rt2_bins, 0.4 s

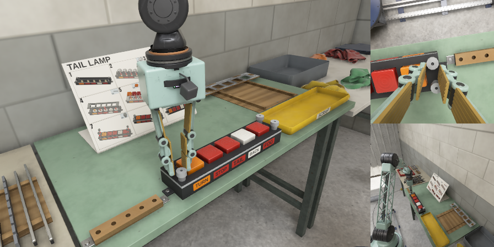R 736 143 83, 0 1 -100, 85 53 0, 28. Base. Camera 606 619 444, 19 -86 -46, -98 -19 -5

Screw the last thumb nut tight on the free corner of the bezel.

0 109 146 128 128 128 128 215 128 128 128
